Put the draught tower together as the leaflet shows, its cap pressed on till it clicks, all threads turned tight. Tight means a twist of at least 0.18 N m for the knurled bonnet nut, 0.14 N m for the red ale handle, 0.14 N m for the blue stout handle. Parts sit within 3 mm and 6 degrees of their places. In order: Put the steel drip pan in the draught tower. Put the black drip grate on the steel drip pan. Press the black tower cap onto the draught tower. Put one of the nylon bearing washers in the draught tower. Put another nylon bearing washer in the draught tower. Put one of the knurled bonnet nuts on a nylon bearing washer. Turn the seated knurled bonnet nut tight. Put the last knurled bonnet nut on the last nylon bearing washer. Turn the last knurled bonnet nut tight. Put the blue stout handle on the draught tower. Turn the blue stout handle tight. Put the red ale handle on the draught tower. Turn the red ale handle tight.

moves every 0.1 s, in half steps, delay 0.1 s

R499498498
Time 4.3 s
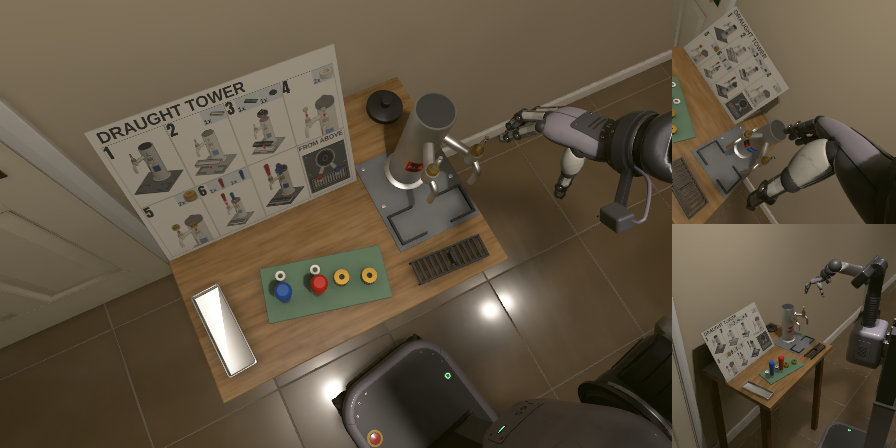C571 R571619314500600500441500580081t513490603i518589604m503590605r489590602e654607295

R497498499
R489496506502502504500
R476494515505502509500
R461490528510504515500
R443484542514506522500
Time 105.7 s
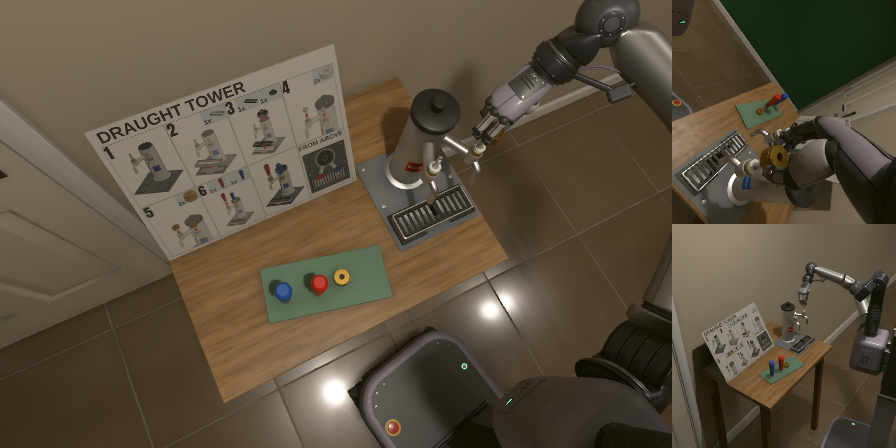C571 R572644340500600500415500448025t512520604i520557605m505558606r491536547e645627313

hold
hold
Rt501511498i500495499m500494498
hold
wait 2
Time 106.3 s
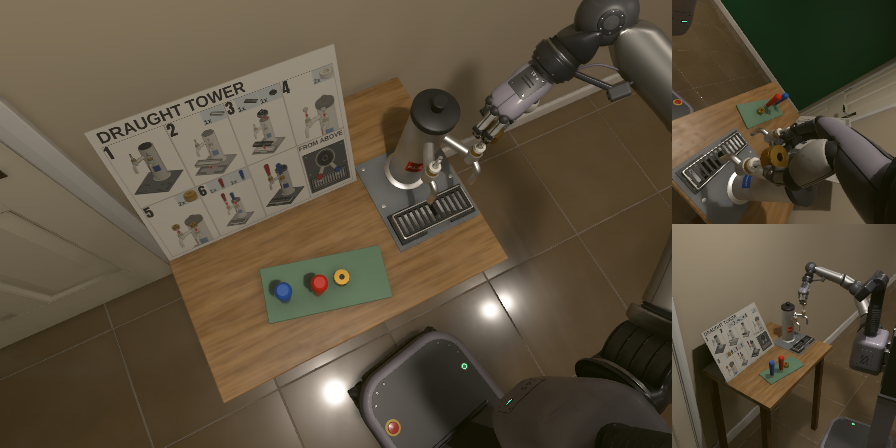C571 R572644340500600500415500448026t512519604i520557605m505558606r491536547e644627313

hold
Rt501510498i499496499
Rt500509498
Rm500495498
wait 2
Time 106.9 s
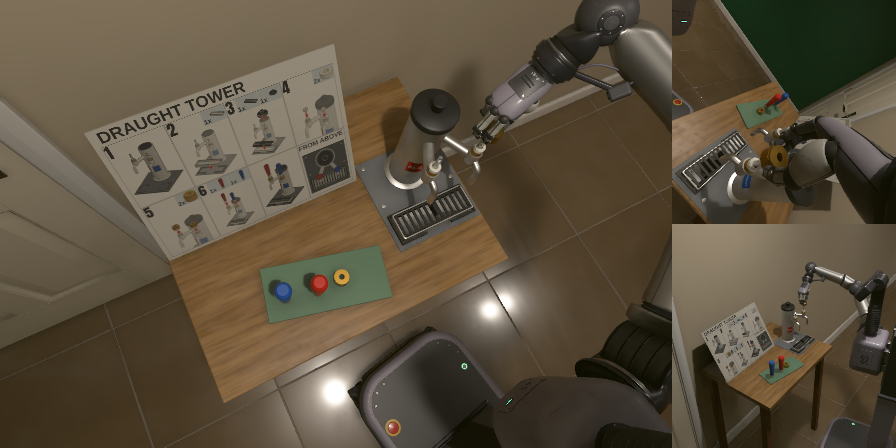C571 R572644340500600500415500448026t512519604i520557605m505558606r491536547e644627313

R499498498500498500500t501511498m500494498
R496498497
R496502497e500508504
R496506497
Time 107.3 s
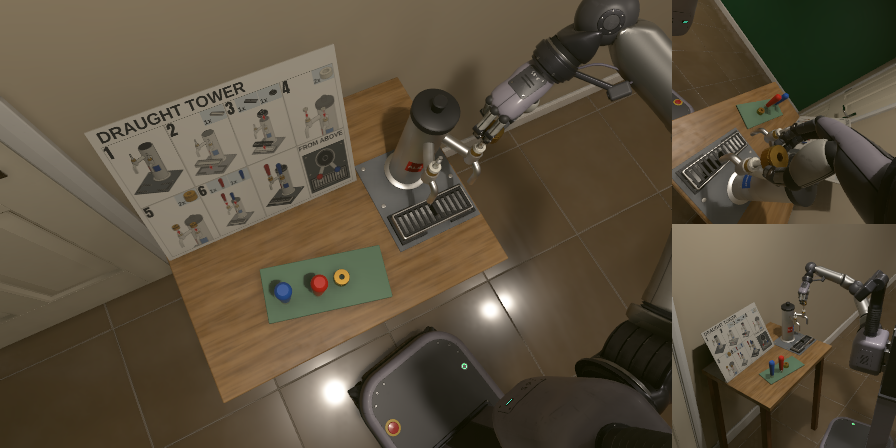C571 R572644341500600500415500447026t512519604i520557605m505558606r491536547e644627313

R499510498
R499512498
R500512496
R500514496
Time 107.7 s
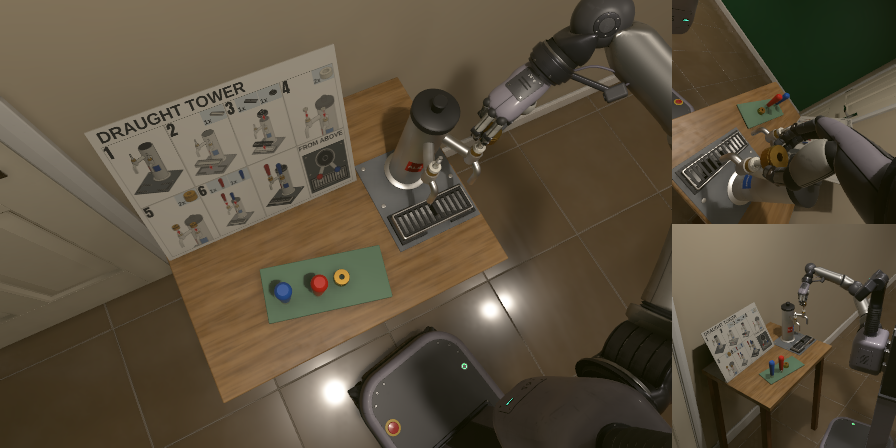C571 R572646341500600500415500447026t512519604i520557605m505558606r491536547e645628314

R499514498
R499514498
R499514498
R499514498t501510498
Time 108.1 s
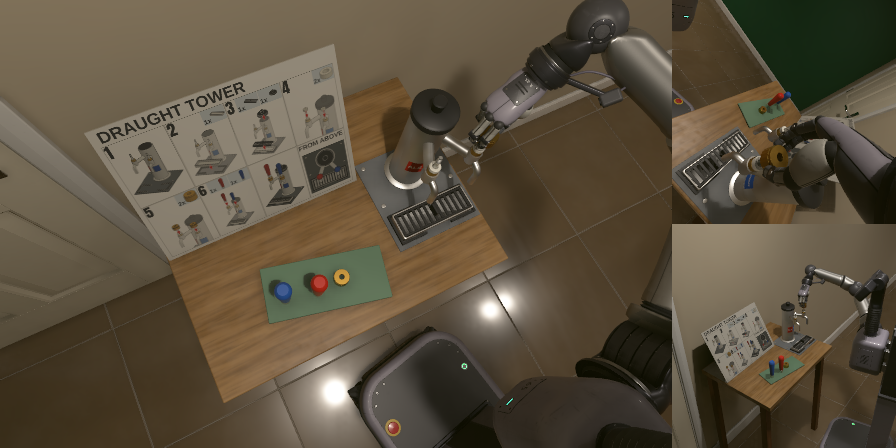C571 R572648340500600500415500447026t512519604i520557605m505558606r491536547e645629314

R499512498
R499512498
R499512498
R501514497
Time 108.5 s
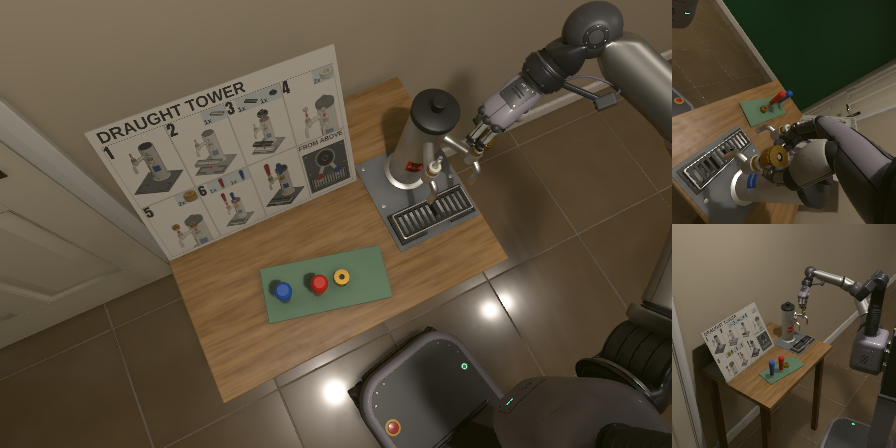C571 R572651340500600500415500447026t512519604i520557605m505558606r491536547e646630314

R500514496
R500512496
R498512496
R499512498
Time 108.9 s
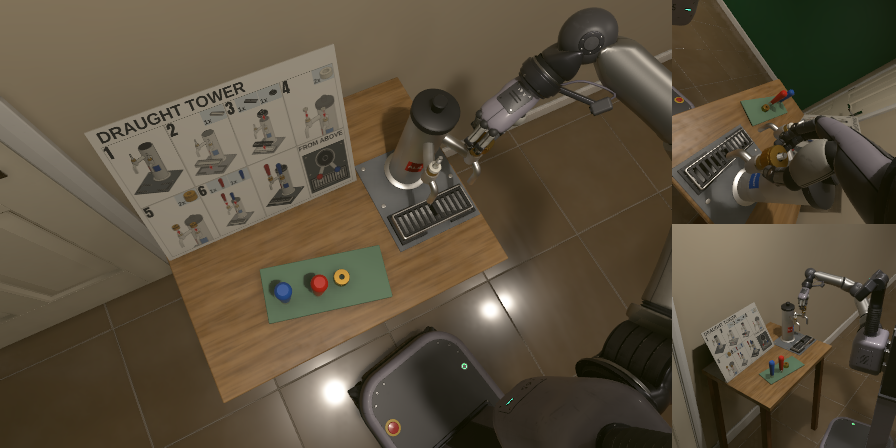C571 R572653340500600500415500447026t512519604i520557605m505558606r491536547e647631314

R499514498
R499514498
R499510498
hold
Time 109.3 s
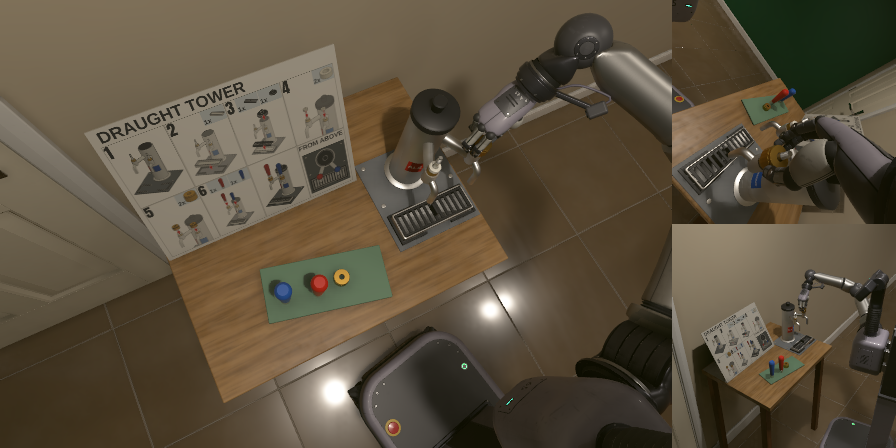C571 R572656340500600500415500447026t512519604i520557605m505558606r491536547e648632314

hold
R499500498
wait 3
R499500498500548500500
R499500498502594499500t501508498i500497499m500495498
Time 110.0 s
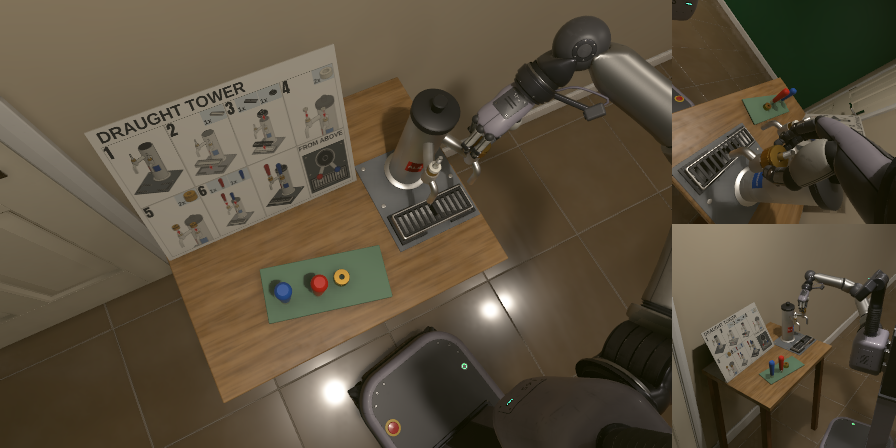C571 R572657340500600500415500447026t512519604i520557605m505558606r491536547e648632314

R501500497502630499500e580502464
R501500497501642502500
R499500498501644502500t502509498i499496499m499493498
R499498498501646502500t502512497i499494499m499491497
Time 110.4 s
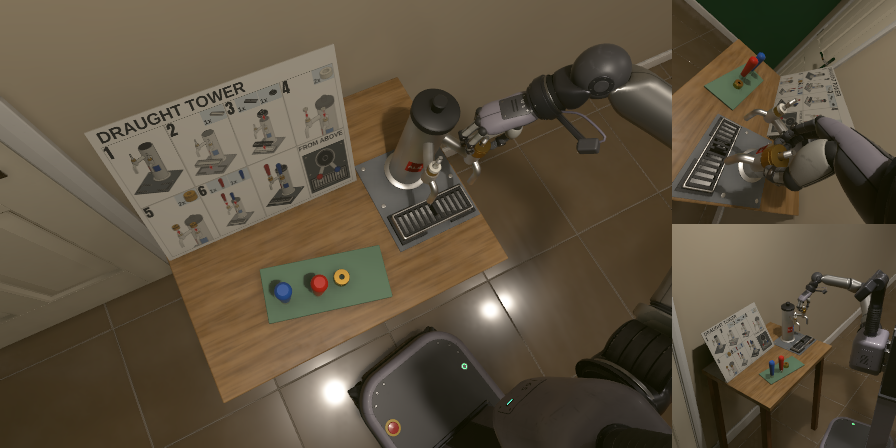C571 R572657340502600500400502505026t512520604i520558605m506559605r491536547e658632309

R498498496501646502500t502514497i499492499m499490497e494446472
R499498498501646502500t502515496i499492498
R499498498503648501500
R501498497503648501500t502513497e410408471
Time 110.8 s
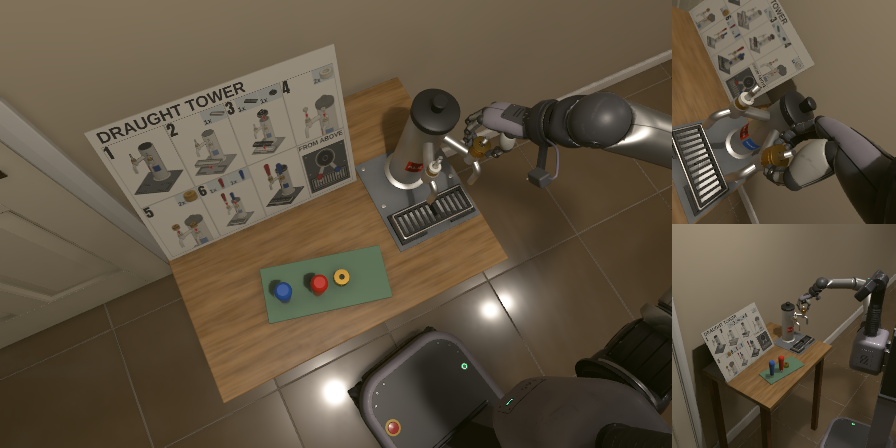C571 R572657340500600499435501576025t512521604i520558606m505559605r491536547e659624305

R501498497504648498500t501512497i499494498m500491497
R501500497504640498500t501509498i499495499m500493498e383432477
R501498497504596498500t500503500i500498500m500498500
R502496499502538499500t500499500i500501500m500501500
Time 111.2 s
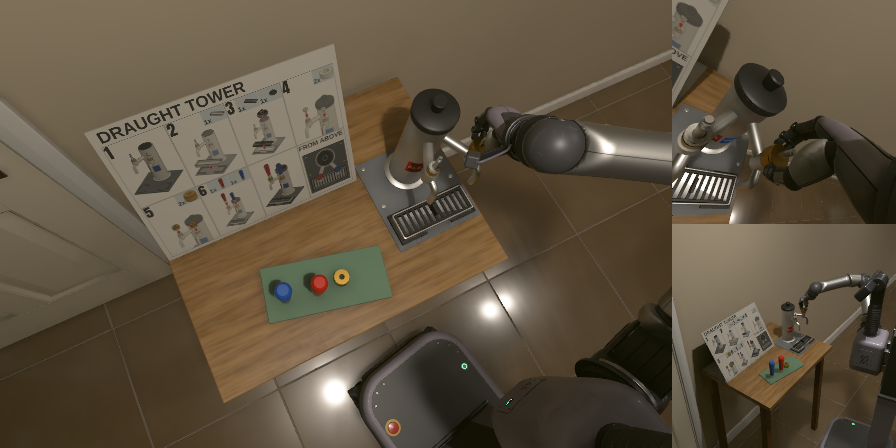C571 R572657341499600499513501599025t513521604i520558605m505559605r491536547e643610300

R502496499500466500500t500498500i500502500m500502500
R502498499500412500500t500497500i500503500m500503500
R501498497500378500500t499497500i500504500m500505500e603564522
R499498498502364499500t499495500i500505500m500505500r500499504
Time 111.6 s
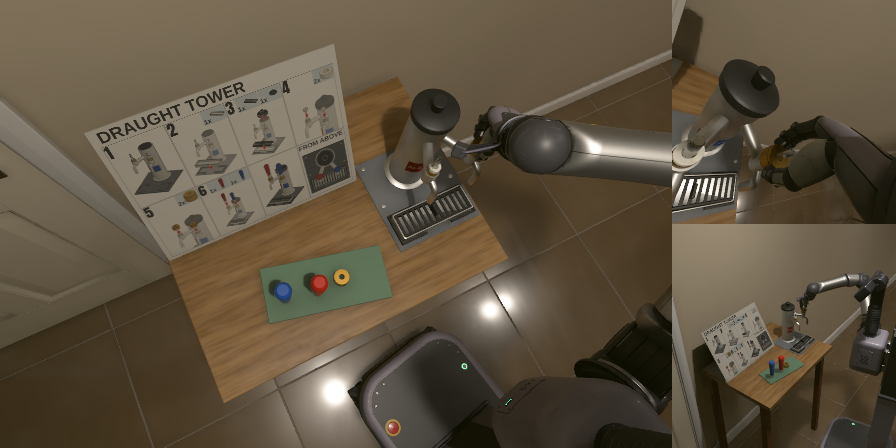C571 R572657341500600499513501599030t513518604i521560605m505561606r491536547e643610300

R499498498503362501500t500496500
R499498498503360501500r501499504
R499498498501360502500i499501500r501499504e545580528
R500498500501360502500r500499504
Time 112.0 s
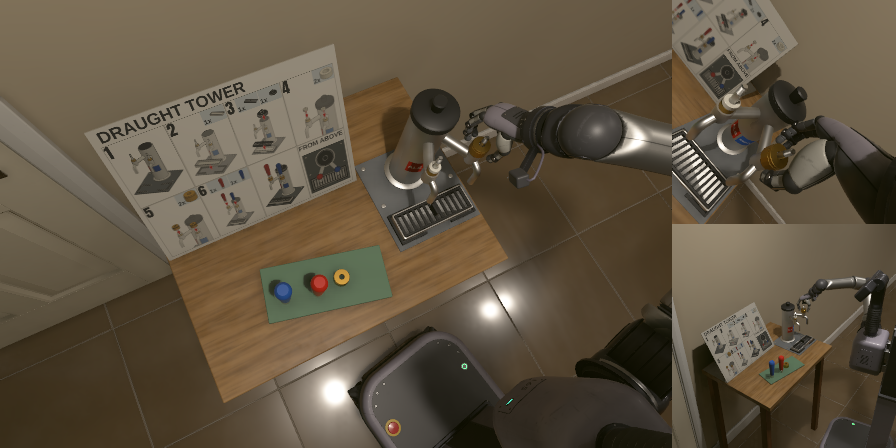C571 R572657340501600499440501580039t512514604i521565605m505565606r491535551e659623304

R498498501501360502500r500499504
R498498501501360502500
R497498499501360502500
R497498499501366502500t500504500i500496500m500495500e428510539
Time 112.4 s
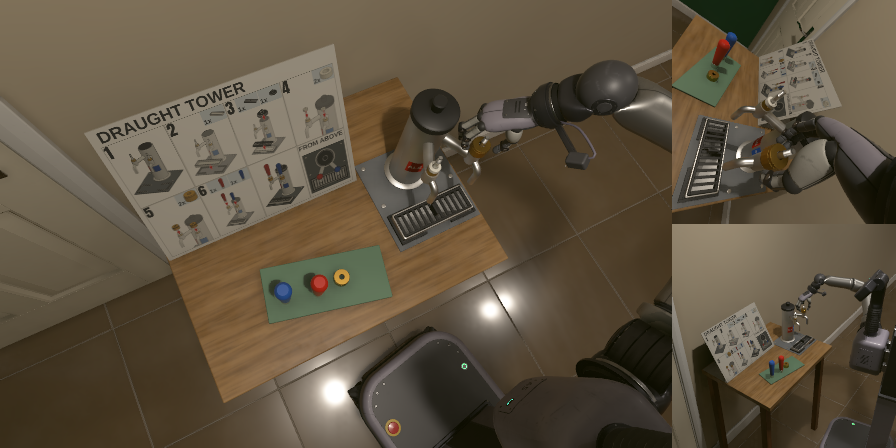C571 R572657341501600499401501513040t513513604i520565605m505566606r492534555e659631309

R497498499499396503500t500505500i500495500m500494500
R496498497499436503500t500505500
R498498496501476502500t500504500i500495500m500495500
R500498496503510501500t500504500
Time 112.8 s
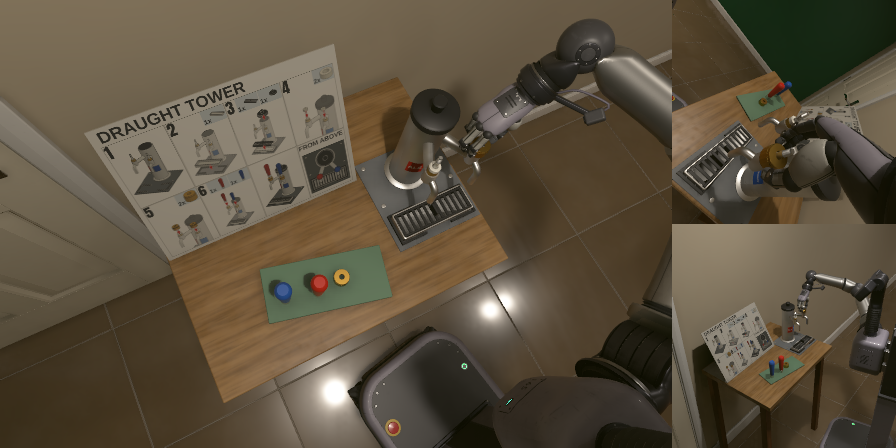C571 R572657341500600499412500452031t513517604i520561605m505560606r492534555e649632314

R501500497502556499500t500502500i500499500
R501500497499598498500t501509498i500497499m500496498r500500498
R501500497500628500500t502515496i499493498m500493497
R501498497501638502500t502515496i499492498m500492497r500500497e561492462
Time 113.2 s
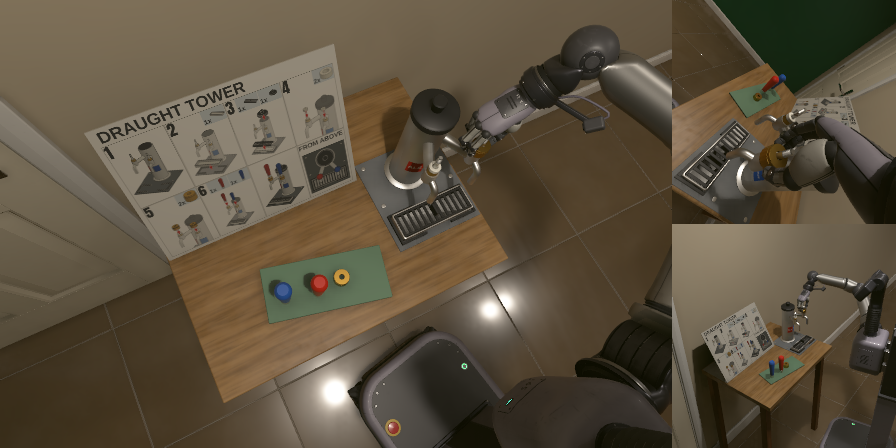C571 R572657341501600500404501472028t512519604i520559605m505558606r492534555e653632312

R498498496501642502500t502515496i499491498m499490497
R498496496501644502500t503515496r500500498
R498496496501644502500r500500498
R498496496503644501500m500491497r500500498e462436480
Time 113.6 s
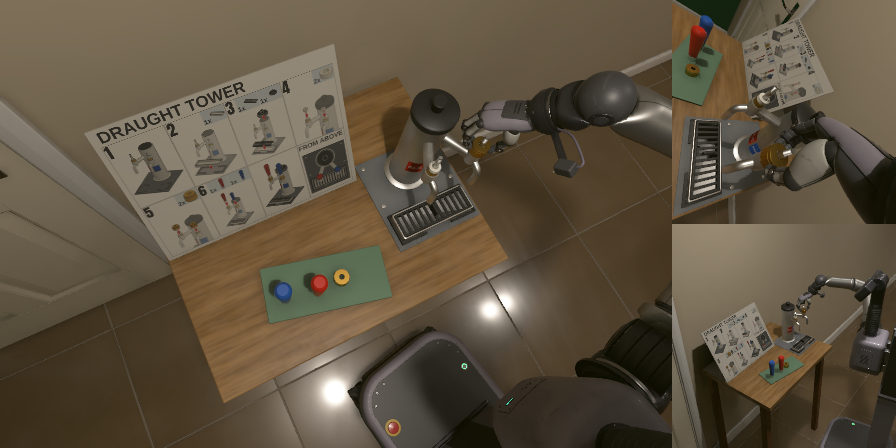C571 R572657341501600499413502549025t512521604i520558605m505558605r492534552e661628306

R499498498503644501500
R499498498504646500500t503514497m500492497r500500498e411428487
R499496498504646500500t503513497i499492498r500500498
R497496499504638498500t502510498i499494499m500494498
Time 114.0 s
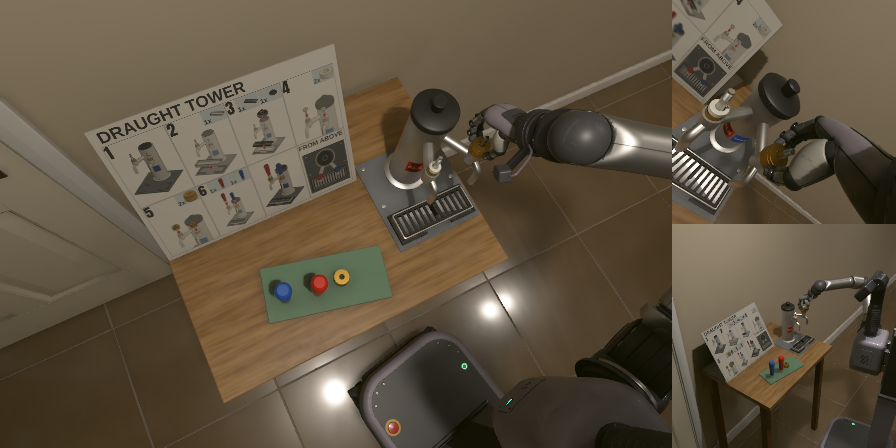C571 R572657341500600498475502597025t513521604i520558605m505558605r492534550e652617303

R496496497504594498500t500504500i500498500m500498500r500500501
R499496498502538499500t499500500i500501500m500501500e467486497
R499498498502466499500t500499500i500503500m500502500
R499498498500412500500t501497500i500504500m500503500
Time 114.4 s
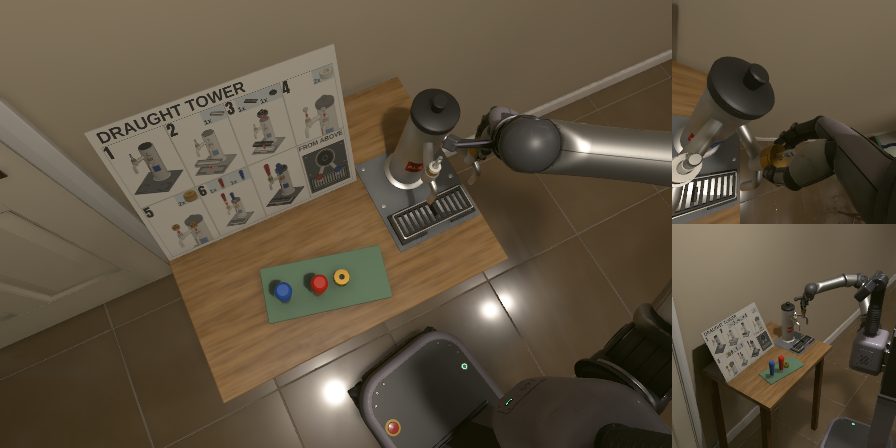C571 R572657341500600500534500594027t511519605i520559605m505558606r492534550e638609300

R499498498500376500500t501496500i500505500m500504500e603564519
R501498497500364500500t501495500i500504500m500506500r500500502
R501498497501360502500i500503500r500500504
R499498498501358502500t500498500r500500504
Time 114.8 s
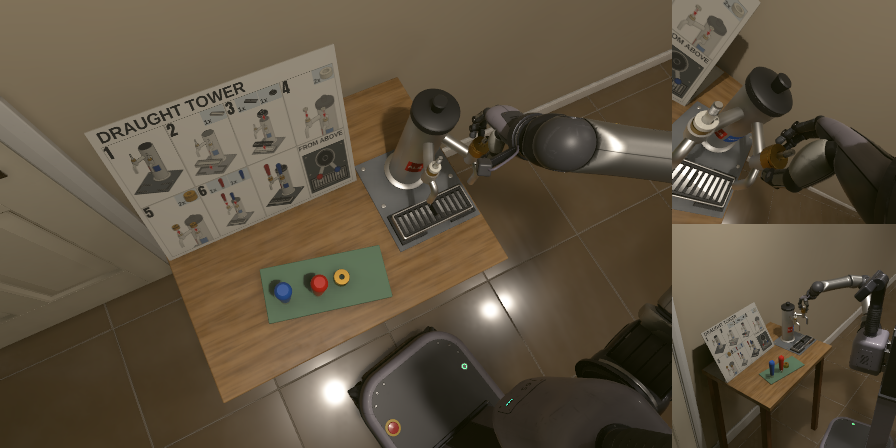C571 R572657341500600499477501597036t512515605i520564605m505563606r492534551e652617303

R499498498501358502500r500500503e546578523
R498498501501358502500
R498500501501360502500r500500501
R498498501501358502500
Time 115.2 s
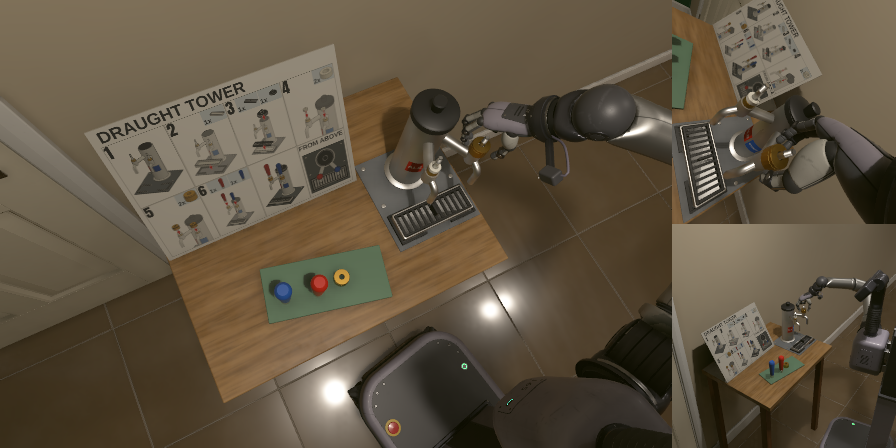C571 R572657340501600499414501551040t513513605i520565605m505566606r492534555e661629307

R499498498502358504500
R497498499502364504500t500505500i500496500m500495500
R497498499500396504500i500495500e436506530
R496498497499434503500t500505500i500495500m500495500
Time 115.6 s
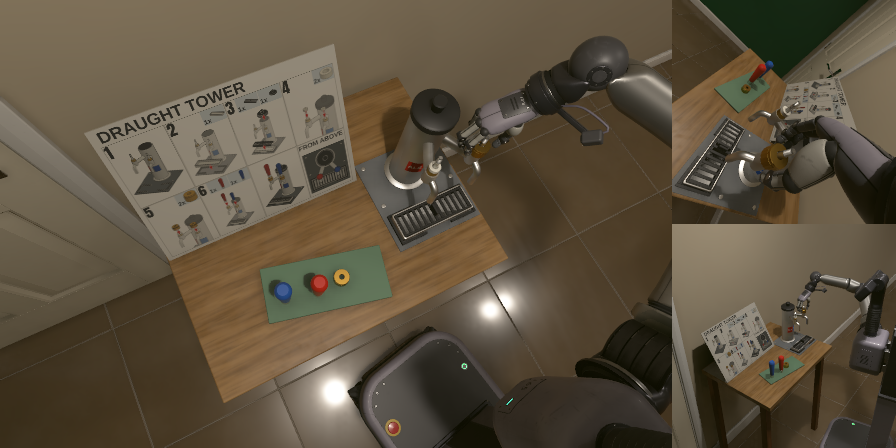C571 R572657341501600500403501474039t512514605i520565605m505565606r492534555e654632312

Rt500505500i500495500m500495500
Rt500502500i500499500m500498500
Rt501507498i500497499m500496498r500500499
Rt501514496i499494498m500494497r500500497
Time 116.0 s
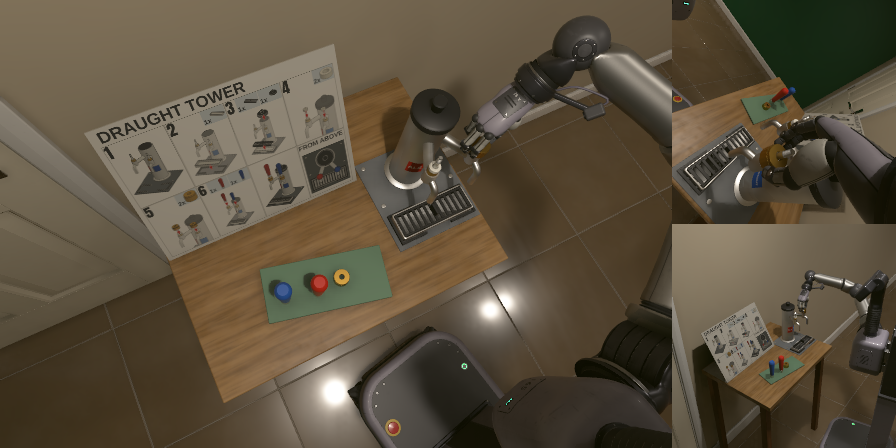C571 R572657341500600499415499448028t513518605i520559605m505559606r492534555e648633315

R499500498502500499500t501517495i499492498m500492497
hold
Rt501516496m500492498r500500498
R499498498500524500500r500500498
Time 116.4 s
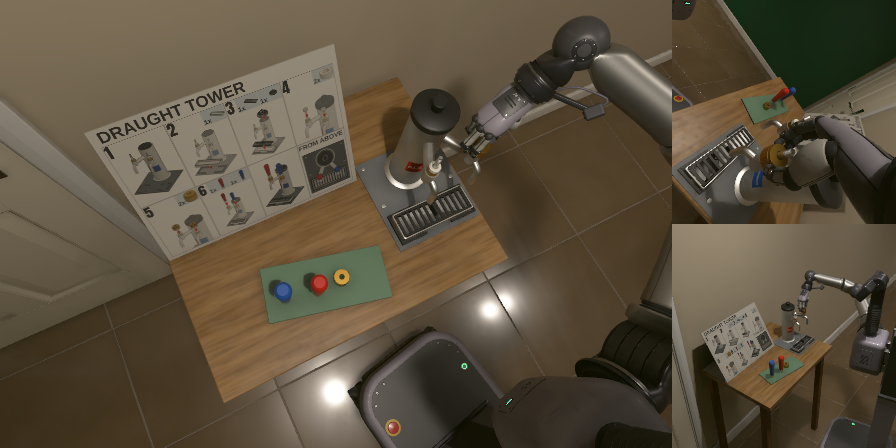C571 R572657341500600500415500448025t513521604i520558605m505558605r492534552e648633315

R499498498500568500500r500500498
R501498497500612500500
R501498497500636500500r500500498e574500465
R499498498501644502500
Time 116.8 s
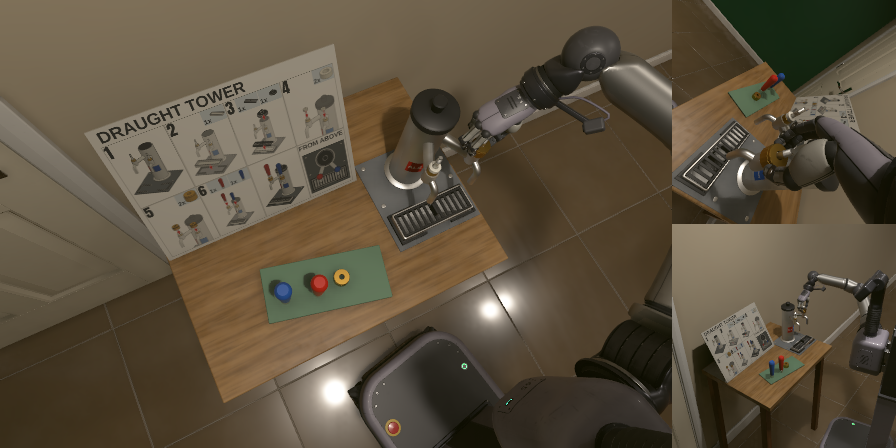C571 R572657341501600500403501475025t512521604i520558605m505558605r492534550e654632312

R499498498501644502500t502514496r500501498
R498498496501646502500
R498498496501646502500t502513497m500493498r500501499
R499498498501646502500r500501499e451422476
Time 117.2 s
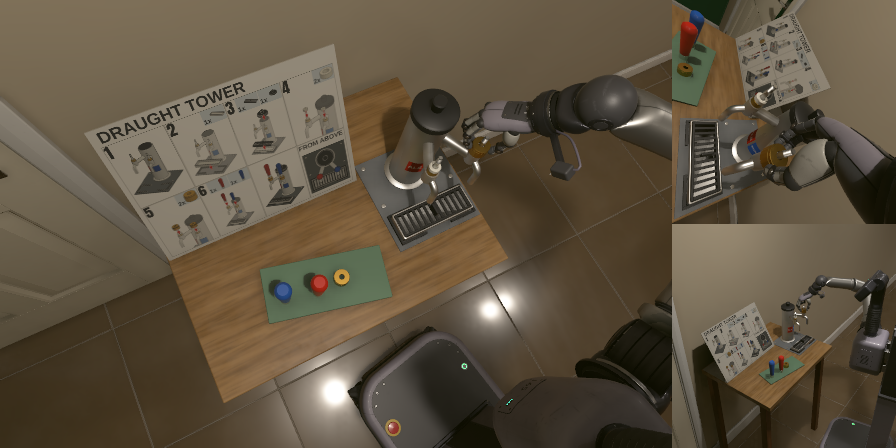C571 R572657341501600499415501553025t512521604i520558605m505558605r492535548e661629306

R499498498503648501500
R499498498502648499500r500501499
R499498498502648499500e381422478
R499498498502620499500t501506499i499497500m500497499
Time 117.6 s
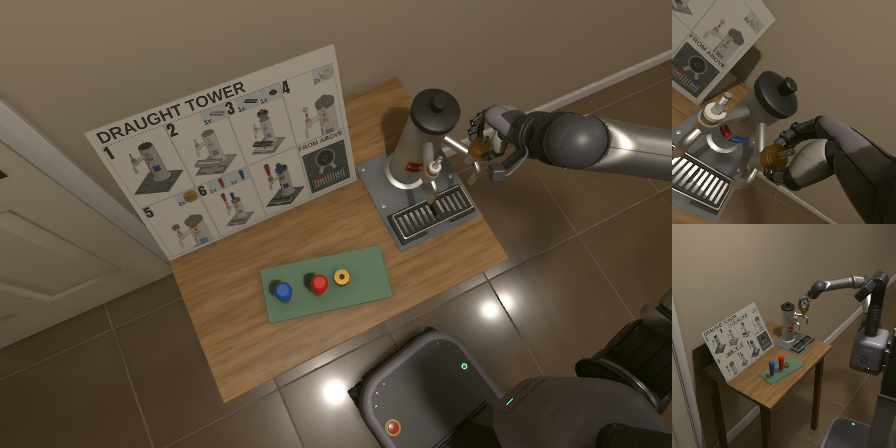C571 R572657341500600499482501598025t512521604i520558605m505558605r492536547e651615302

R499498498502570499500t499500500i500501500m500501500
R499498498502500499500t500499500i500502500m500502500r500499501
R501500497500436500500t500498500i500503500m500503500
R501500497500392500500t501497500i500504500m500504500e595554519
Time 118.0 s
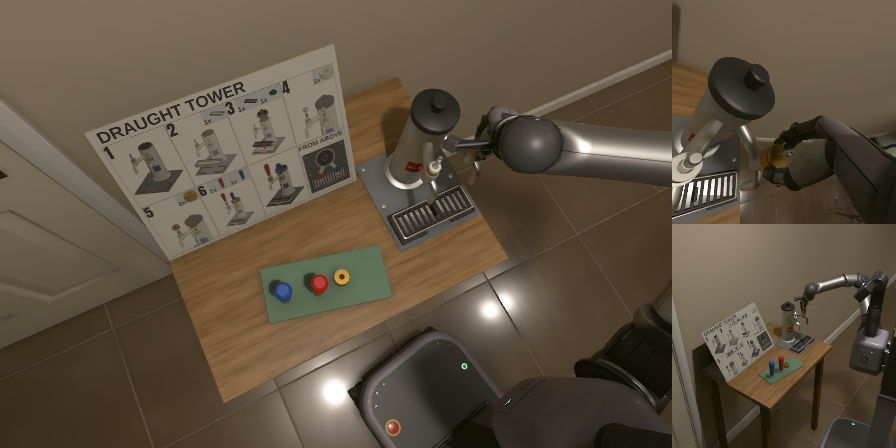C571 R572657341500600500531500595028t511519604i520559605m505560605r492536547e639609300

R501498497500370500500t500495500i500505500m500505500r500500502
R499498498501362502500t500495500r500499504
R497498499501360502500r500499505
R497498499501360502500r500499505e556584524
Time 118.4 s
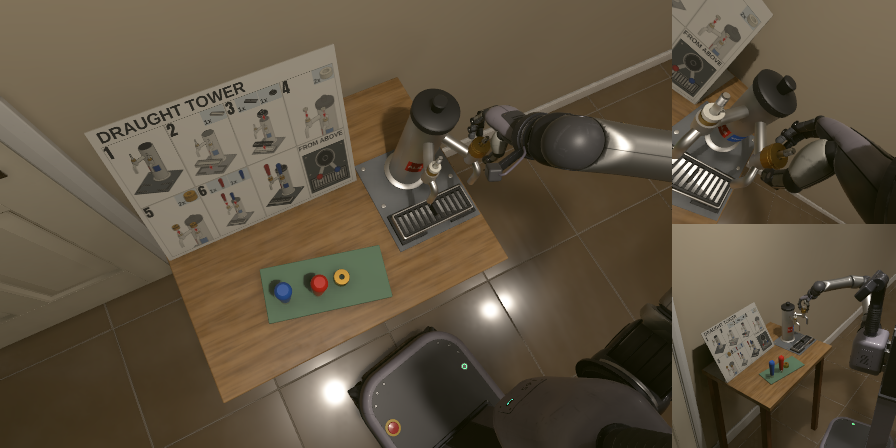C571 R572657340500600499466501594037t512515604i520564605m505565605r492535549e654618303

R500498500503360501500r500500504
R501498502501360502500
R500498500501360502500
R497498499501360502500
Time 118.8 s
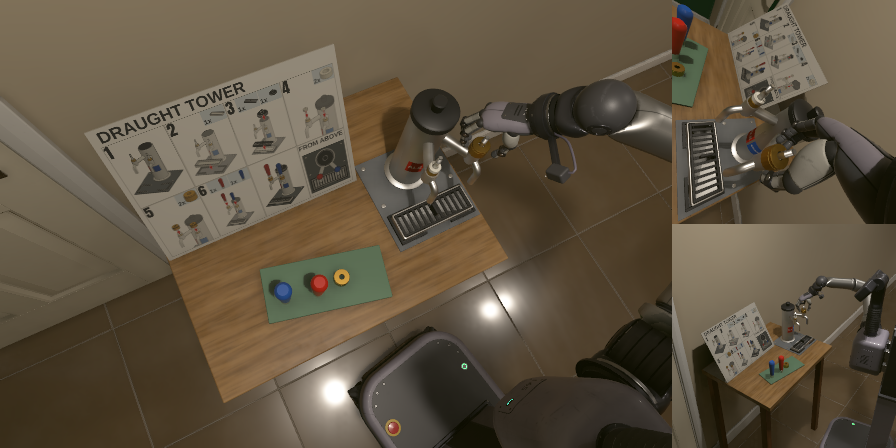C571 R572657340501600499409501541040t512513604i520565605m505565605r492534555e661630307

R497498499501358502500e432512539
R497498499500378504500t501505500i500495500m500495500
R496498497499416503500
Rt500505500m500495500
